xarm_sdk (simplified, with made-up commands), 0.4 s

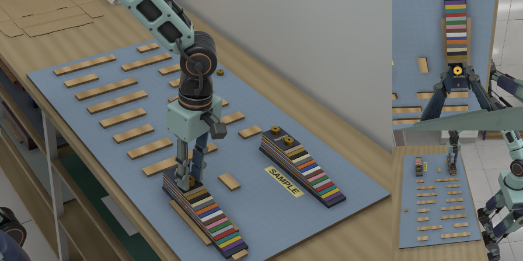R 396 -359 87, 0 -1 -100, -97 -24 0, 28. Base. Camera -142 -1113 894, 47 65 -60, 83 -55 5
arm.set_servo_cartesian([395.6, -359.5, 87.1, 179.8, -0.3, -76.2])
arm.set_gripper_position(171)
base.move(0.0, 0.0, 0.0)

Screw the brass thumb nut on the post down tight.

arm.set_servo_cartesian([395.8, -359.8, 87.0, 180.0, 0.1, -61.3])
arm.set_gripper_position(97)
base.move(-0.1, -0.1, 0.0)
